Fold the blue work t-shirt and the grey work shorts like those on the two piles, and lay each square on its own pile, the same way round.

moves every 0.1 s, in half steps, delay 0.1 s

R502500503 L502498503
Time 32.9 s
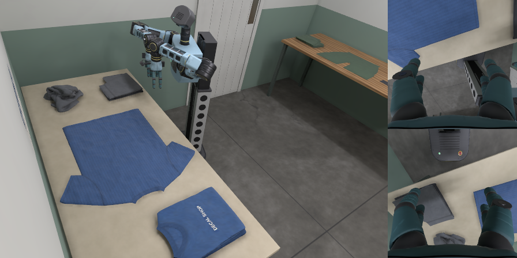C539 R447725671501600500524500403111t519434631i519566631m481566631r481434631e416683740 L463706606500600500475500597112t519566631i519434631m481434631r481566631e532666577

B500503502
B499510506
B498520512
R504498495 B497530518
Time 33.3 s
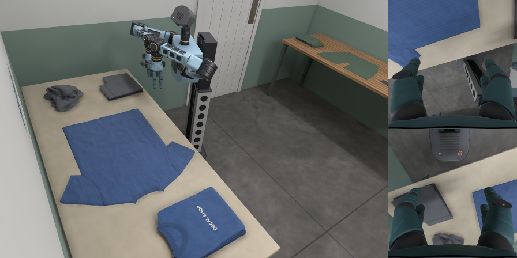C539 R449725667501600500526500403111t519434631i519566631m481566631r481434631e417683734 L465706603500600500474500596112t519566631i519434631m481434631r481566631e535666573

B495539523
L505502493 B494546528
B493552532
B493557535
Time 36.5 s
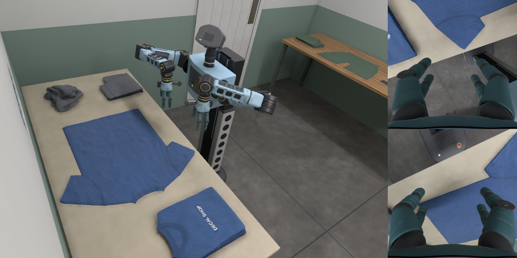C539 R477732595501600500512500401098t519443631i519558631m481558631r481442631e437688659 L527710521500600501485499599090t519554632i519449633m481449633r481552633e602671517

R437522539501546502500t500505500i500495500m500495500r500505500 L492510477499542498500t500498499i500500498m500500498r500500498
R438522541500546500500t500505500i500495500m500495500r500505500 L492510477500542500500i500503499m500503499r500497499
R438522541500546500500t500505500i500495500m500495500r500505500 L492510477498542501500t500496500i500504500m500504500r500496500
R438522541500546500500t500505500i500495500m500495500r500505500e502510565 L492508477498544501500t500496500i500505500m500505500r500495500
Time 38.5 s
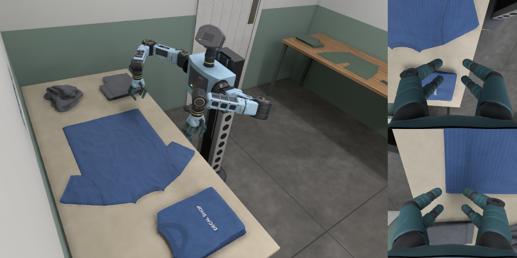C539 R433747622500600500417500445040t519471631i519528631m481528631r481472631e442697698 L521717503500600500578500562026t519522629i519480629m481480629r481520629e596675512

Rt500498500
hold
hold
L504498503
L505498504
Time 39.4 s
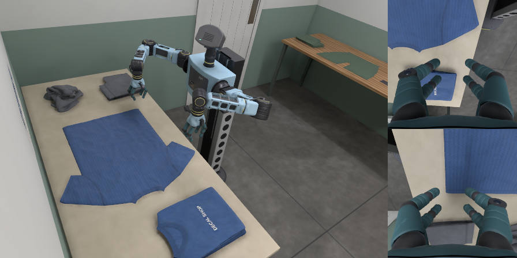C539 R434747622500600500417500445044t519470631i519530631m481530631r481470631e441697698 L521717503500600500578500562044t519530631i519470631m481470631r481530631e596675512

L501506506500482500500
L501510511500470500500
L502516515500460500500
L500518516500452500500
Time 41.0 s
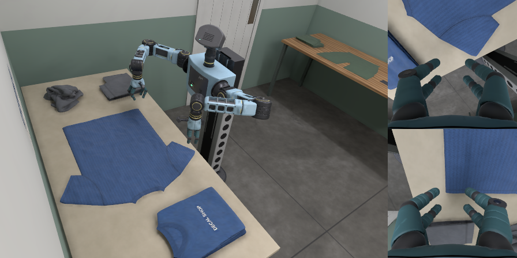C539 R433747622500600500417500445044t519470631i519530631m481530631r481470631e441696698 L520730512500600500490500600044t519530631i519470631m481470631r481530631e597674512

L499524519500450500500
L499524519498448501500
L499524519498448501500
L501524518500450500500
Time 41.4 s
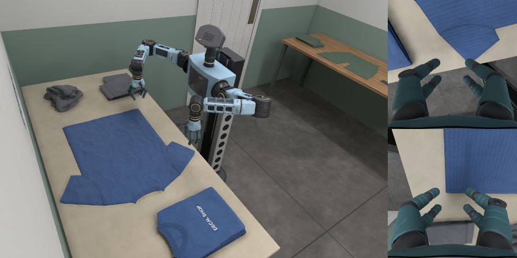C539 R433747622500600500417500445044t519470631i519530631m481530631r481470631e441696698 L520734514500600499462501593044t519530631i519470631m481470631r481530631e596672513

L501524518501450502500
L499526519501450502500
L499526519501450502500
L499526519500450500500
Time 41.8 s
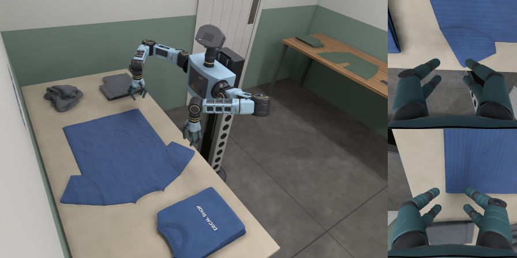C539 R433747622500600500417500445044t519470631i519530631m481530631r481470631e441696698 L519738517500600500441500581044t519530631i519470631m481470631r481530631e595671513

L499526519500450500500
L499526519500448500500
L499526519500448500500
R503500501 L500528521500448500500
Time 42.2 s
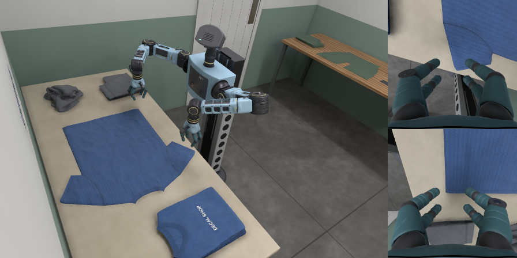C539 R433747622500600500417500445044t519470631i519530631m481530631r481470631e441696698 L519743520500600500420500560044t519530631i519470631m481470631r481530631e593669513

R503502501 L500528521500450500500
R501506502 L500528521499450503500
R499508503 L499528519499448503500
R499512503 L499528519499448503500
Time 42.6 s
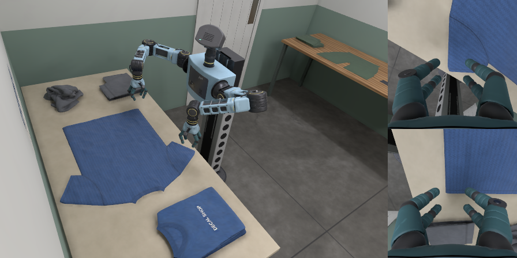C539 R433748622500600500417500445044t519470631i519530631m481530631r481470631e441697697 L519747523500600500406500535044t519530631i519470631m481470631r481530631e590666513

R499514503 L499528519500448500500
R499518503 L499528519500450500500
R497520504 L500530521500450500500
R497522504 L500530521500450500500
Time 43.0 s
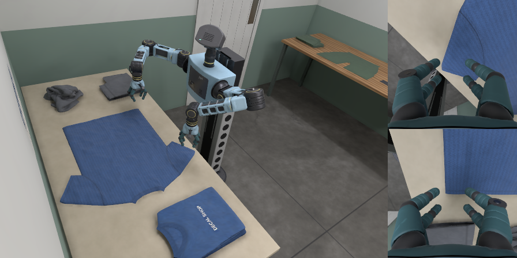C539 R433751622500600500417500445044t519470631i519530631m481530631r481470631e442698698 L518753526500600499400500503044t519530631i519470631m481470631r481530631e585663513

R496524505 L498530522501448502500
R496528505 L497530520501448502500
R496530505 L497530520501448502500
R496532505 L500532521500448500500
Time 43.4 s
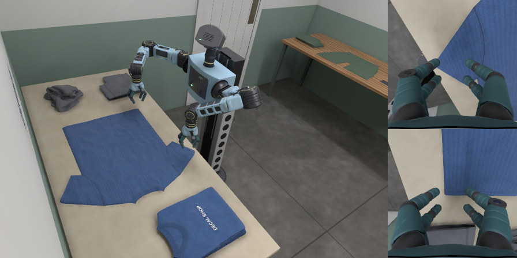C539 R432755622500600500417500445044t519470631i519530631m481530631r481470631e442699698 L517758529500600500403500474044t519530631i519470631m481470631r481530631e580661513

R496534505 L500532521500448500500
R496534505e500504500 L500532521500450500500
R495536503 L498532522500450500500
R493536504 L497532520501450502500e460504495
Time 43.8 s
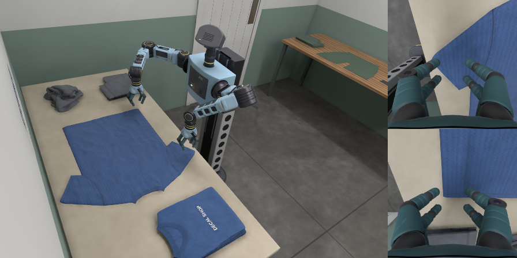C539 R431761623500600500417500445044t519470631i519530631m481530631r481470631e442700698 L517763532500600500415500448044t519530631i519470631m481470631r481530631e573660513

R494538506 L498532522501448502500e469520485
R494540506 L498532522501448502500e472524483
R496540505 L498534522500448500500e466526484
R496540505 L498534522500448500500e472530483
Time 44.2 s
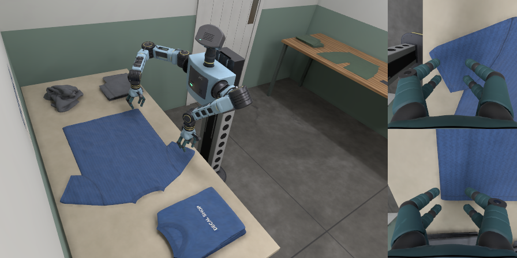C539 R430768624500600500417500445044t519470631i519530631m481530631r481470631e442702698 L517769536500600500433500426044t519530631i519470631m481470631r481530631e568663511

R493540504 L497534520500450500500e474532482
R496536505 L498528517501456502500e479528487
R497528504 L501522513501466502500
R499516503 L500514509501478502500
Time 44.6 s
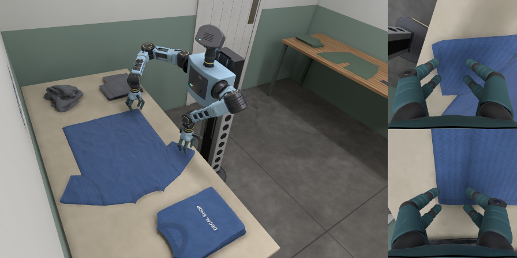C539 R429774624500600500417500445044t519470631i519530631m481530631r481470631e442704698 L516774538500600500454500411045t519530631i519470631m481470631r481530631e564667509

hold
hold
hold
hold
hold
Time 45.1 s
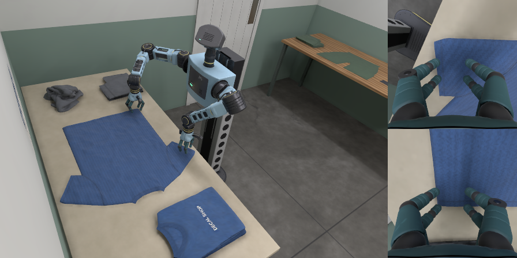C539 R428775624500600500417500445044t519470631i519530631m481530631r481470631e442704698 L516775539500600500458500409045t519530631i519470631m481470631r481530631e563667509

hold
hold
L502498499
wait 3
R502506499 L502506499
R501514497 L501514497
R503522496 L500522496
R503526496 L499526494
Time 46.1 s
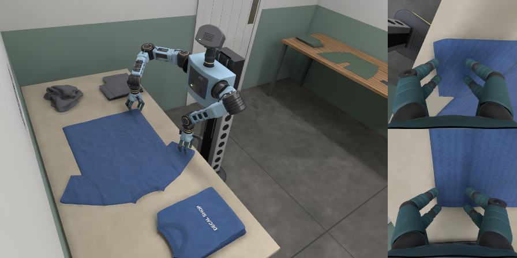C539 R428776624500600500417500445044t519470631i519530631m481530631r481470631e442705697 L516776538500600500458500409045t519530631i519470631m481470631r481530631e562668508

R501524497 L500526496
R502520499 L501522497
R502516499 L502516499
R503512501 L501512502
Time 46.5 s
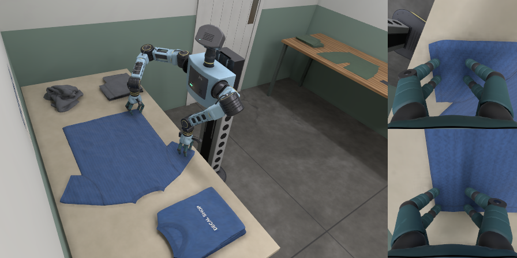C539 R428780623500600500417500445044t519470631i519530631m481530631r481470631e441706696 L515780537500600500458500409045t519530631i519470631m481470631r481530631e559670508

L501508502
R501504502
hold
Li500499500m500499500
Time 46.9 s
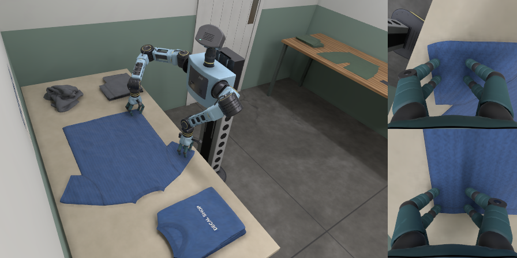C539 R428781623500600500417500445044t519470631i519530631m481530631r481470631e441706696 L515781538500600500458500409045t519531631i519470631m481470631r481530631e559670508

Lr500501500
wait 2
R499502498t500505499i500493499m500493499r500507499 L499502498t500495499i500507499m500507499r500493499
R496502497t500515496i500478494m500478494r500523494 L500502496500500500500t500485496i500522494m500522494r500478494
R495502496t500526491i500461484m500461484r500539484 L498502492t500474491i500538484m500538484r500462484
R495502496t500532485i500455472m500455472r500545472 L498502492t500467484i500545472m500545472r500455472
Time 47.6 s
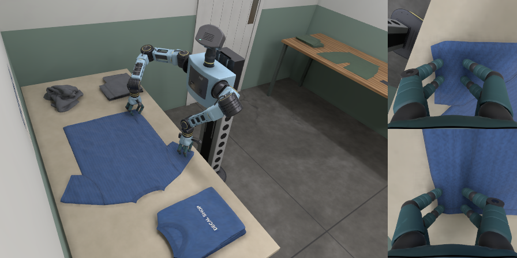C539 R428781623500600500417500445012t519484627i519512626m481512626r481489626e441707695 L515781537500600500458500409012t519517627i519488626m481488626r481512626e559671507

R495500496t500522490i500470482m500470482r500530482 L499500494t500477490i500530482m500530482r500470482
R495500498t500515495i500480490m500475487r500524487 L499500494t500485495i500518491m500523488r500477488
R494500497t500510498i500487495m500483493r500516493 L499498494t500491498i500511497m500516494r500484494
R494500497t500491505i500515507m500511505r500488505 L499500494t500510505i500483508m500488506r500512506
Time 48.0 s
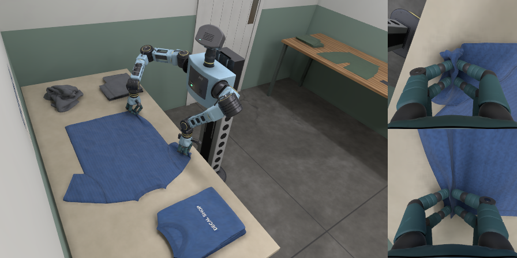C539 R427781622500600500417500445001t519489627i519506625m481509627r481492626e441707695 L515781536500600500458500409000t519510627i519496624m481492626r481508626e559671507

R495500496t500489505i500517506m500513505r500486505 L499500494t500511505i500480508m500485506r500514506
R496500497t500491505i500516506m500512505r500488505 L497500495t500509504i500482507m500487505r500513505
R497500499i500511504m500509504r500491504 Lt500505503i500489504r500507503
R496504497t500505498i500493498m500492498r500507498 L497504495t500496499i500507498m500507498r500493498
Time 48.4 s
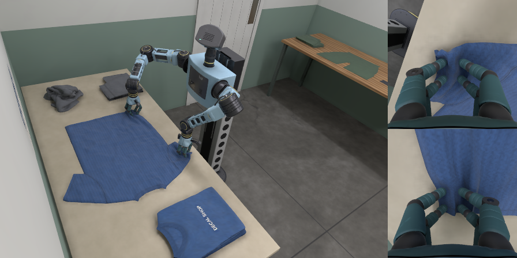C539 R426781622500600500417500445022t519481632i519519631m481519631r481481631e441707694 L514781535500600500458500409022t519519631i519481632m481481631r481519631e559671507

Rt500518492i500472488m500472488r500527488 Lt500483493i500526488m500526488r500474488
R496506497t500528485i500458474m500459474r500541474 L499504494t500473485i500541474m500541475r500460475
Rt500528483i500460469m500461469r500539469 Lt500471482i500541468m500540468r500461469
R500498500t500524486i500465473m500465472r500537472 Lt500476485i500534473m500537471r500464472
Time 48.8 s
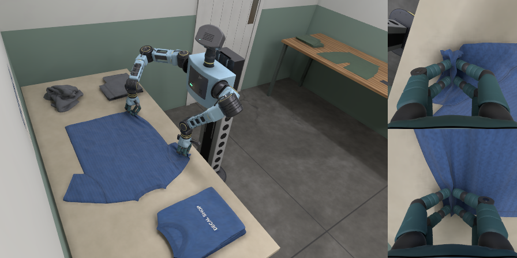C539 R425782621500600500417500445000t519491628i519507628m481508628r481491628e440707693 L514782534500600500458500409000t519510628i519494627m481492628r481508628e559671507

Rt500523486i500466474m500466473r500536473 Li500534473
R500500500t500522487i500467475m500466474r500535474 L500500500
Rt500524485i500465472m500464471r500537471 Li500535472m500537470r500463471
Ri500464471m500464470r500537470 Lt500475485r500463470
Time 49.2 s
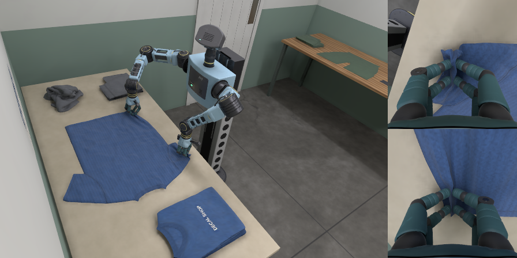C539 R425781621500600500417500445000t519491628i519507628m481508628r481491628e440707693 L514781534500600500458500409000t519510628i519494627m481492628r481508628e559671507

Rt500525485r500538470 Lm500538470
Rm500463470 L502500499
R500500500
hold
Lm500538469
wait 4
R504496503 L504496503
R507494505 L507492505
R511488508 L511488508
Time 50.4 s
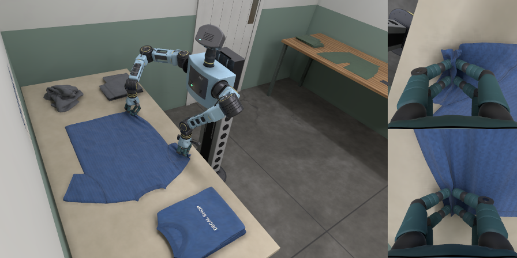C539 R425781621500600500417500445000t519491628i519507628m481508628r481491628e440707693 L514781534500600500458500409000t519510628i519494627m481492628r481508628e560671507

R515484510 L515482510
R518480513 L517480511
R518478513 L518480513
R515480510 L517482511
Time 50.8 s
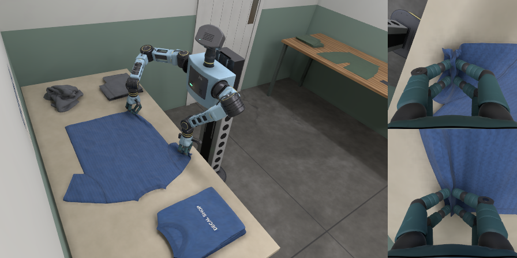C539 R427779622500600500417500445000t519491628i519507628m481508628r481491628e441706696 L516779535500600500458500409000t519510628i519494627m481492628r481508628e563669508

R513484507 L514486508
hold
hold
L504498503
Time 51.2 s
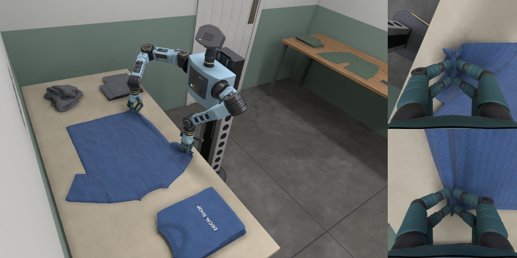C539 R429777623500600500417500445000t519491628i519507628m481508628r481491628e442705697 L517777536500600500458500409000t519510628i519494627m481492628r481508628e565669508

hold
hold
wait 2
B496500500
B483500500
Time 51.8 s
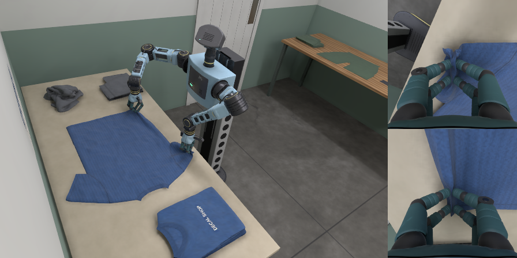C539 R429777623500600500417500445000t519491628i519507628m481508628r481491628e442705697 L518776536500600500458500409000t519510628i519494627m481492629r481508628e566668508

B467499500
B455499500
B454499500
B461500500
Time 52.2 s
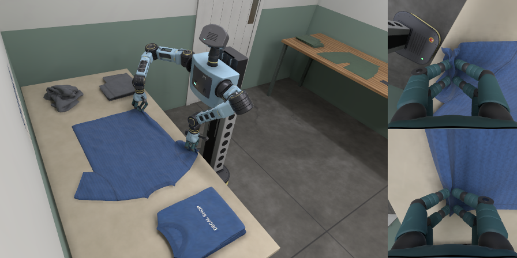C539 R441776632500600500417500445000t519491628i519507628m481508628r481491628e456705707 L530776545500600500458500409000t519510628i519494627m481492629r481508628e580668517

B477500500
hold
hold
hold
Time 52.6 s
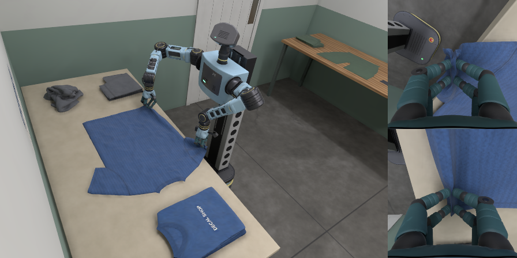C539 R448776636500600500417500445000t519491628i519507628m481508628r481491628e461705709 L537776549500600500458500409000t519510628i519494627m481492629r481508628e584668520

hold
hold
hold
R501500502
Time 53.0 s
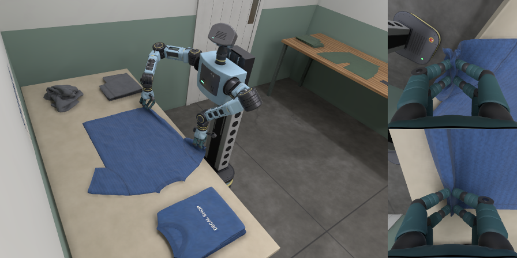C539 R448776636500600500417500445000t519491628i519507628m481508628r481491628e460705710 L537776549500600500458500409000t519510628i519494627m481491629r481508628e584668520

hold
hold
hold
hold
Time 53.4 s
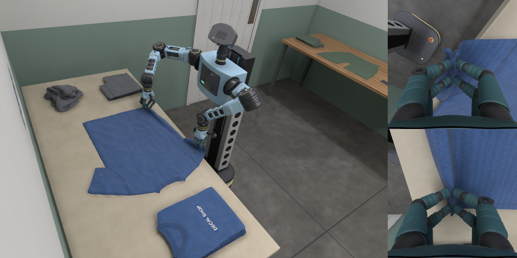C539 R448777636500600500417500445000t519491628i519507628m481508628r481491628e461705710 L536777549500600500458500409000t519510628i519494627m481491629r481508628e584668520

hold
hold
hold
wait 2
R500498500502500499500 L499492498502502499500
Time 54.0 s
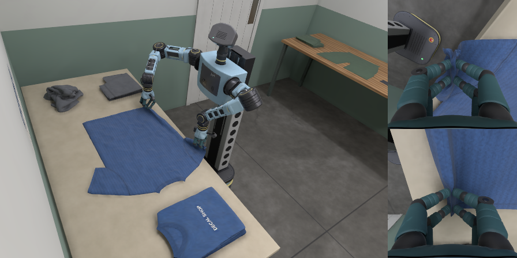C539 R448777636500600500417500445000t519491628i519507628m481508628r481491628e461705710 L537777549500600500458500409000t519510628i519494627m481491629r481508628e584668520

R499496498503500496500 L496482497501506497500
R495492496503500494500 L489470492504510495500
R493490495506500490500 L485460490505514493500
R490490494508500489500 L479456487505516493500
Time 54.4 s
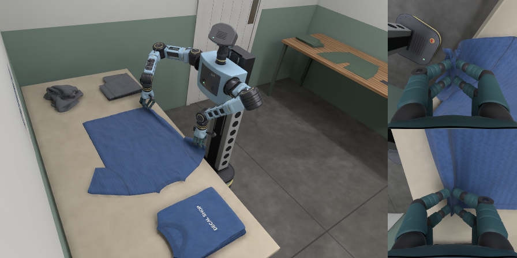C539 R447776636502600502417503445000t519491628i519507628m481508628r481491628e460705709 L536774548502600501455502411000t519510628i519494627m481491629r481508628e585668521

R490490494508500489500 L475454484507516492500
R490490494508500489500 L471454482507518492500
R490490494508500489500 L469454481507518492500
R489490492508500489500t500525484 L468454479507520492500
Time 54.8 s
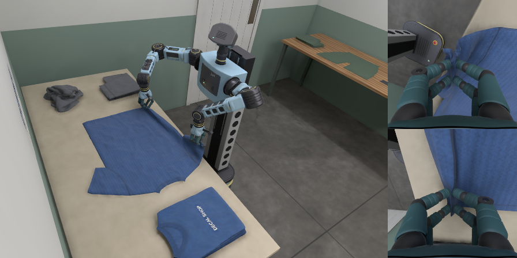C539 R445774634510599506417512445000t519491628i519507628m481508628r481491628e458705704 L531765545507600505446508416000t519510628i519494627m481491629r481508628e586666521

R488490491508500489500 L464452476509520491500
R488492491508502489500 L458452473510522490500
R486492492509502491500 L453454469512522489500
R485494490508500489500 L449460466513522490500
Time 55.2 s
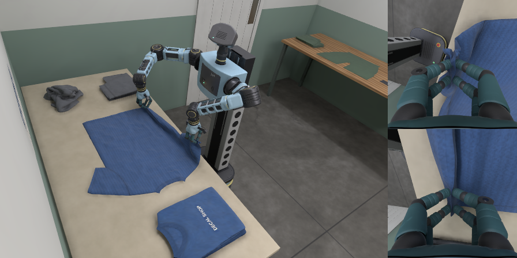C539 R443773633516598511418519446000t519490628i519507628m481508628r481491628e457705699 L524758540514599509437516424000t519510628i519494627m481491629r481508628e582666522

R483494491508500489500 L447464466513522490500
R485494490508500489500 L447470466513524490500
R484494488506500490500 L446474464513526490500
R483494489508500489500 L444478465514526492500
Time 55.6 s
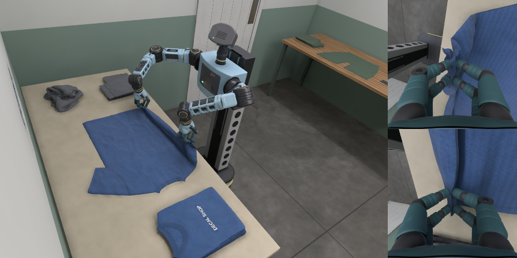C539 R441772631522597514419526447000t519490628i519507628m481508628r481491628e456706695 L516753535520597513430524432000t519510628i519494627m481491629r481508628e576666522

R483496489506500490500 L444482465514526492500
R485496490507500492500 L451486470512522493500
R489496492506500494500 L463492475510518494500
L478496485
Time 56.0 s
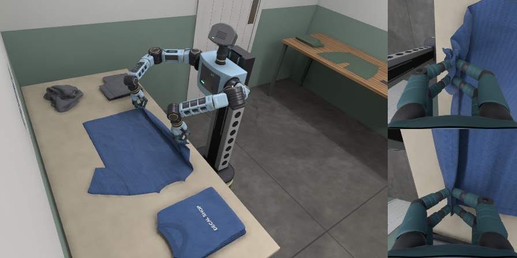C539 R438772629528594518421533448000t519490628i519506627m481508628r481491629e455706688 L507750529528594518423533446000t519510628i519494627m481491629r481508628e563670524

hold
L497498499501502502500
L501498502
hold
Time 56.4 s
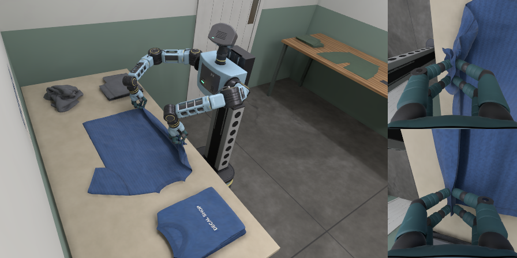C539 R437771629528594519421534448000t519490628i519506627m481508628r481491629e455706687 L506750528529594519422534448000t519510628i519494627m481491629r481508628e562671524

hold
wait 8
L504498503
R504500503 L506498503 B502500500
R507500505 L507498505 B503500500
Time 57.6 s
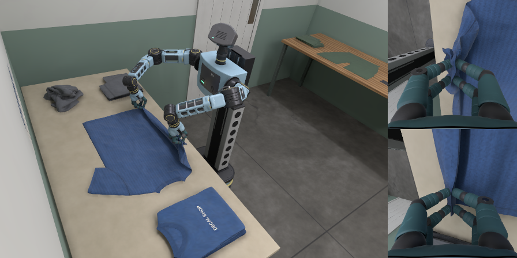C539 R437771629528594519421534448000t519490628i519506627m481508628r481491629e455706687 L506750528528594519422534448000t519510628i519494627m481492629r481508628e562671524

R510500506 L510500506 B505500500
R514500508 L513500507 B506500500
R517498509 L517498509 B507500500
R518498513 L517498511 B508500500
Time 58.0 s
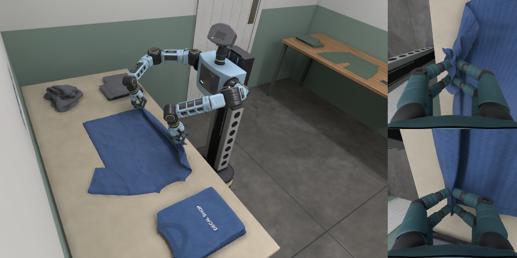C539 R437772629528594519421534448000t519490628i519506627m481508628r481491629e453706687 L505750528528594519422534448000t519510628i519494627m481492628r481508628e561670523

R521498513 L522498515 B509500500
R522498515499500498500 L522500515e517502493 B510500500
R525500516 L525500516 B511500500
R529500518 L528500517 B513500500
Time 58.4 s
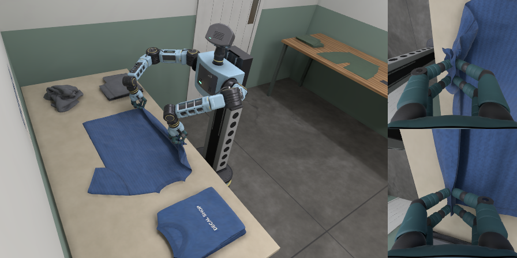C539 R437771629528594519421534448000t519490628i519506627m481508628r481491629e450706688 L505750528528594519422534448000t519510628i519494627m481492628r481508628e561669519

R531500519 L531498519 B514500500
R531500519 L532498521 B514500500
R532498521e504490523 L533498523 B514500500
R536498524e505492525 L536498524 B515500500
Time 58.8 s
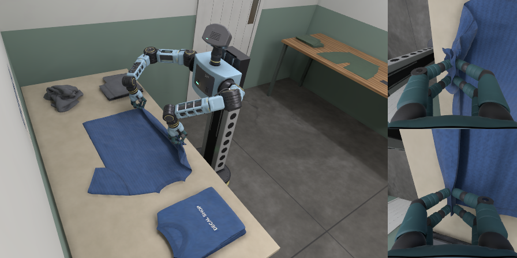C539 R437772628528594519422534448000t519490628i519506627m481508628r481491629e446706690 L505750528528594519422534448000t519510628i519494627m481492628r481508628e560668515

R536498524 L536498524 B516500500
R536500524 L538500523r500462469 B517500500
R536498524 L538500523 B517500500
R539498524 L539500524 B517500500
